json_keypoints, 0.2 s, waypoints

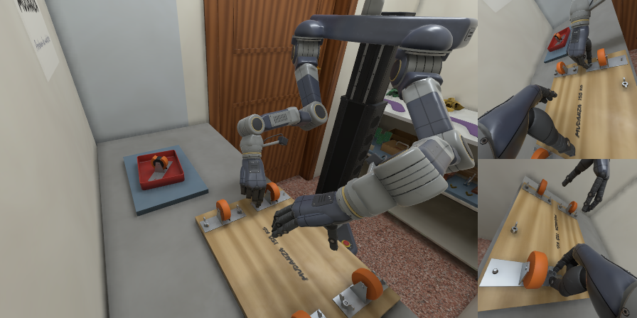R 562 87 42, 1 3 -100, 52 85 3, 2, tips 17 36 124, 16 61 126, 7 45 63, -10 43 55, -22 42 51. L 616 308 140, 0 0 -100, -48 88 0, 96, tips 15 12 123, 21 -106 124, 4 -107 125, -13 -107 122, -28 -104 102. Base. Camera 932 481 539, -50 -68 -54, -81 58 3
{"right": {"points": [561.1, 83.8, 162.1, 556.7, 77.6, 41.9, 568.2, 96.5, 42.5], "thumb": [16.5, 35.5, 124.2], "index": [16.3, 60.8, 126.4], "middle": [6.9, 44.6, 63.1], "ring": [-10.2, 42.7, 55.5], "little": [-22.0, 42.0, 50.7]}, "left": {"points": [615.6, 307.8, 260.1, 587.6, 358.8, 140.2, 643.7, 257.3, 140.0], "thumb": [15.2, 12.0, 123.1], "index": [21.1, -105.7, 124.2], "middle": [3.9, -106.6, 125.3], "ring": [-12.5, -106.9, 121.5], "little": [-28.2, -104.4, 102.2]}, "base": [0.0, 0.0, 0.000]}

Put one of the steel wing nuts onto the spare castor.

{"right": {"points": [561.0, 83.8, 161.7, 555.5, 75.8, 41.4, 569.1, 98.2, 42.1], "thumb": [16.6, 32.0, 124.2], "index": [16.3, 64.3, 126.4], "middle": [6.8, 44.2, 63.4], "ring": [-10.4, 43.0, 55.1], "little": [-21.6, 42.0, 50.7]}, "left": {"points": [616.0, 307.8, 260.0, 587.8, 358.8, 140.2, 643.9, 257.3, 139.9], "thumb": [15.2, 11.5, 123.4], "middle": [3.5, -106.6, 125.0]}, "base": [0.2, 0.0, 0.000]}
